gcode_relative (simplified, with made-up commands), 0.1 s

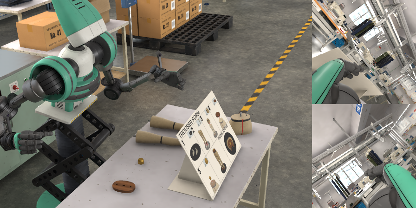R 232 -533 320, 94 32 9, 26 -88 39, 96, tips 15 -12 123, 21 106 124, 4 106 125, -13 107 122, -28 104 102. L 477 91 299, 11 -99 12, -99 -11 -5, 96, tips 15 12 123, 21 -106 124, 4 -106 125, -13 -107 122, -28 -104 102. Base. Camera 1101 -1616 1103, -33 83 -45, 93 36 -3

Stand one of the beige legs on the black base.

M100 (base) -2.7 -0.2 0.3
